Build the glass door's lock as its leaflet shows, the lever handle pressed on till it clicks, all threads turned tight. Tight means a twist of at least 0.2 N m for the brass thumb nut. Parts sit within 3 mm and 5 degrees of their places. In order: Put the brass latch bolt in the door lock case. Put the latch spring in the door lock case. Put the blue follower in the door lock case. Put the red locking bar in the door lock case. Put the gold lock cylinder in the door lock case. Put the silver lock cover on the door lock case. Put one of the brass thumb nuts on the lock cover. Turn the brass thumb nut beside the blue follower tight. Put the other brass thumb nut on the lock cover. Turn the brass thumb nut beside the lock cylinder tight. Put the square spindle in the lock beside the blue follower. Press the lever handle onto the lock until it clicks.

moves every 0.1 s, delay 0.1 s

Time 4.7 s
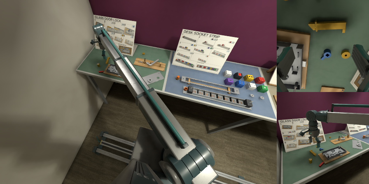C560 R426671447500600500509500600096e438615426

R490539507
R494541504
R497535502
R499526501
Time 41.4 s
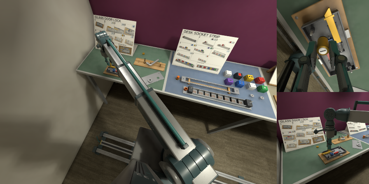C560 R444666415500600500559500581021e457610394

R558508475500492499500
R548515479500493499500
R532521486
R517522493500498500500
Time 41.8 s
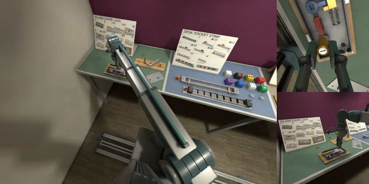C560 R461669408500600500553500585021e471613387

R507518498
R502511500
R500505500
hold
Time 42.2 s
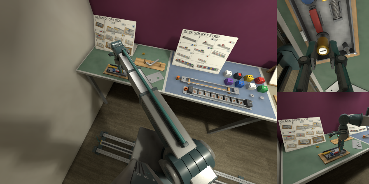C560 R463675407500600500552500586021e475619385

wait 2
R500501500
R501502500500499500500
R501505500
R500507500
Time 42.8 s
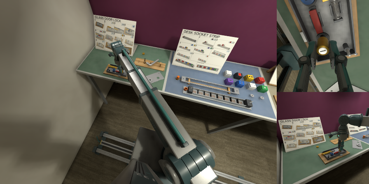C560 R463676407500600500551500586021e475619385

R500508500
R500507500
R500505500
hold
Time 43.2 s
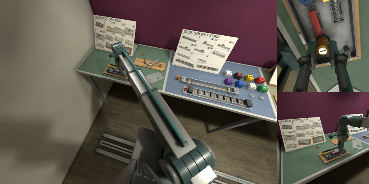C560 R463679407500600500551500586021e475622385

hold
R500500500500500500511
hold
hold
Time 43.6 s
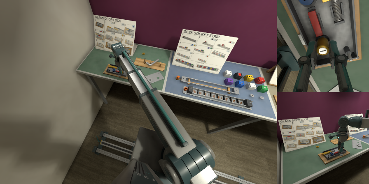C560 R463679407500600500551500586021e475622385

hold
R500499500
R500492500
R503484499
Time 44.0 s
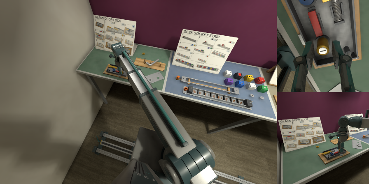C560 R463679407500600500551500586032e475621385

R516479495500502500500
R532479490500504500500
R549485485500506500500
R558492482500506500500
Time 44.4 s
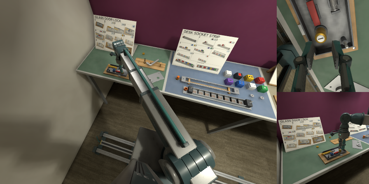C560 R471672405500600500553500584032e484615381

R563497481500507500500
R564499480500507500500
R564500480500507500500
R564500480500507499500
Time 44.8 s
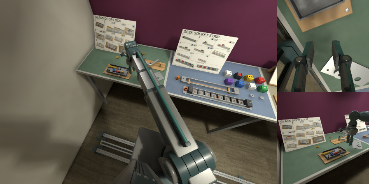C560 R490671399500600500560500580032e499615375

R564500481499507499500
R563501481499507499500
R556503483500506500500
R546506486500505499500
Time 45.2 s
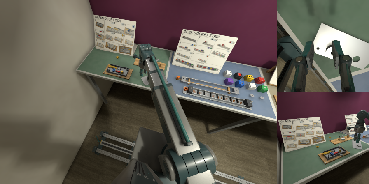C560 R513671392500600500566500575032e519615368

R528509491500503499500
R513511496
R504509499
hold
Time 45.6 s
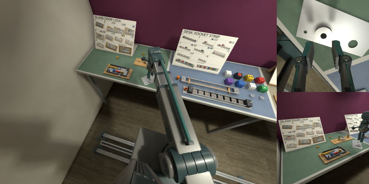C560 R525674388500600500570500572032e529618364

hold
hold
R500500500500500500522
hold
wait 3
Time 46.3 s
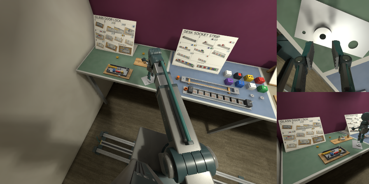C560 R525675388500600500570500572032e529618364

hold
hold
hold
R500501500
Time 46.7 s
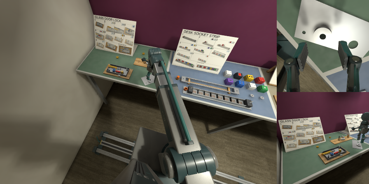C560 R525675388500600500570500572054e529618364

R499507500
R499515500500501500500
R499524500
R500528501
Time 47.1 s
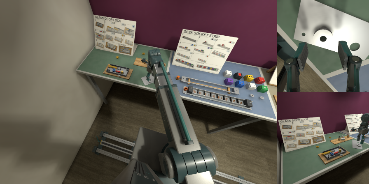C560 R525679388500600500570500571054e529622364

R500525500
R500518500
hold
hold
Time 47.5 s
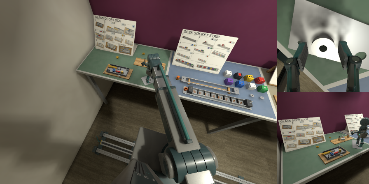C560 R525686388500600500570500571054e529628364

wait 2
R500500500500500500460
R500500500500500500460
R500500500500500500460
R500500500500500500460
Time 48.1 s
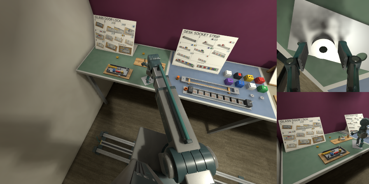C560 R525686388500600500570500571046e529628364

R500500500500500500460
hold
R500496500
R500489500
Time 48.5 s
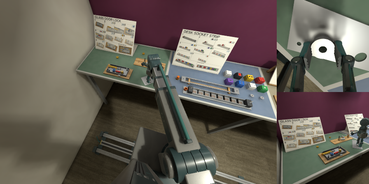C560 R525686388500600500570500571038e529628364

R499476501
R495462502500501500500
R485455505500504500500
R470455509500508500500
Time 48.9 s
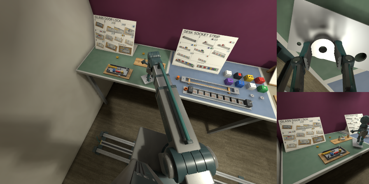C560 R524677389500600500571500571038e527619364

R456464513500511500500
R445478516500513500500
R440490518500514500500
R437497519500515500500
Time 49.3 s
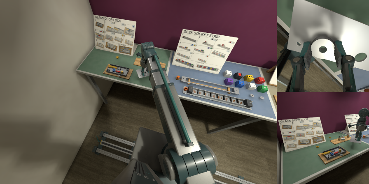C560 R508666393501600500580500560038e512611370

R436499519500516500500
R436499519500516501500
R437499519501515501500
R437499519501515501500
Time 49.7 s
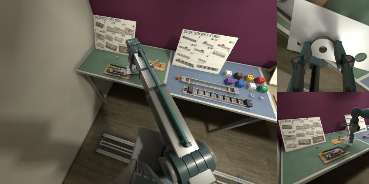C560 R486665400500600499590500543038e492610378

R437500519500515500500
R436500519500516500500
R437500519500515500500
R439501518500515500500
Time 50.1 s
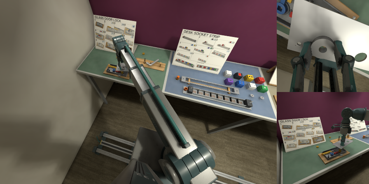C560 R466666406500600500596500528038e477610384

R448506516500512500500
R462512511501509500500
R477514507501505501500
R490513503
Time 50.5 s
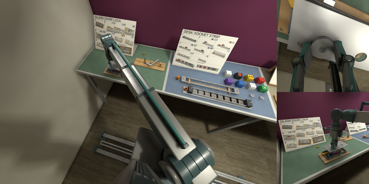C560 R445668412501600500599499512038e458613391

R497508501500501500500
hold
hold
hold
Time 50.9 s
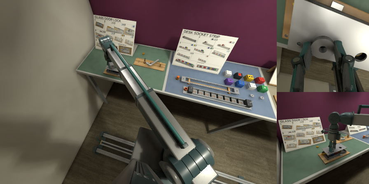C560 R444671413500600500600500510038e457615391

R500501500
R500502500
R500506500
R500509500
R500511500
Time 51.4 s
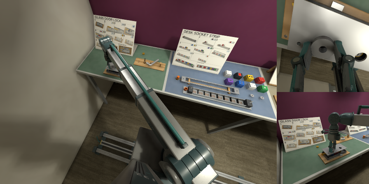C560 R444673413500600500599500510038e457617392

R500511499
R501510499
R501508500
R500505500
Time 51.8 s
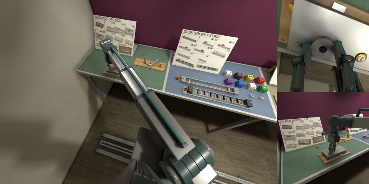C560 R444677413500600500599500510038e457620391

hold
hold
hold
hold
R500500500500501500510
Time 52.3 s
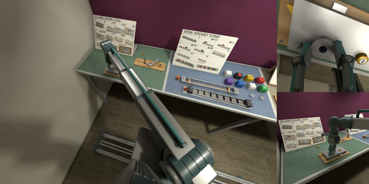C560 R444678413500600500599500510038e457621391

hold
hold
hold
R500496500
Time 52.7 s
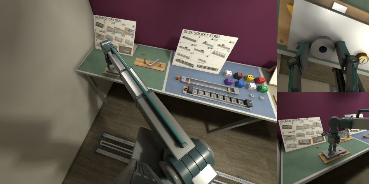C560 R444678413500600500600500509049e457621391

R500489500
R501482508500493500500
R502479522500483500500
R502482538500470500500
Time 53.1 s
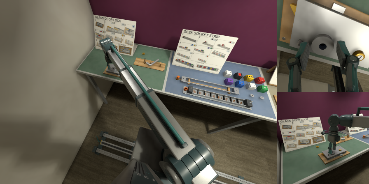C560 R444673415500600500598500517049e457617394

R503489551500460500500
R503495559500453500500
R503498562500451500500
R504500563500450500500
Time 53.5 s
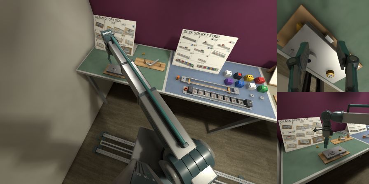C560 R445670435500600500576500565049e457614413

R504501562500450500500
R504502557500454500500
R503504549501461500500
R502507534501473500500
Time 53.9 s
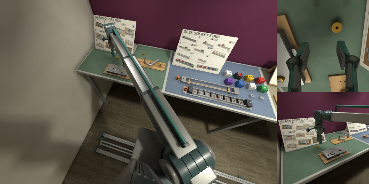C560 R446670454500600499535501594049e457614429

R501509518501485500500
R500509506
hold
R500502500
